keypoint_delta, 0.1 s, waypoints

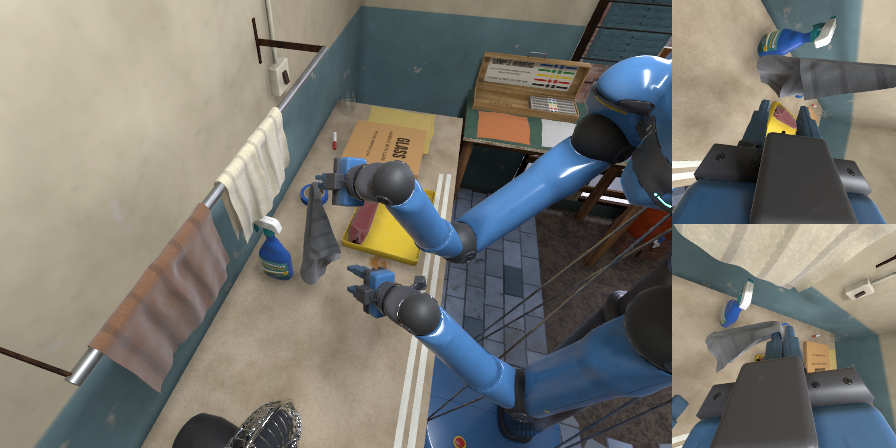R -34 533 598, -58 53 62, 5 -73 68, 6. L 37 719 462, -49 54 69, 0 -79 62, 41. Base. Camera 1845, -1 75 66, 100 1 0

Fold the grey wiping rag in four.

R495500491502495506501504498 L502526492510471515475466517 B500500500
